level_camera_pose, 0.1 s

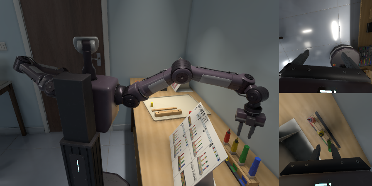R 515 509 672, 0 100 0, 90 0 -44, 34. L -574 703 1275, 0 100 0, 99 0 -17, 110. Base. Camera 706, 1 41 91, 100 -2 0
R629627418500600500590500456034 L357676569500600500599500483110 B500500500

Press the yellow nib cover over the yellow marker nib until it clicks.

R627628430500600500590500456034
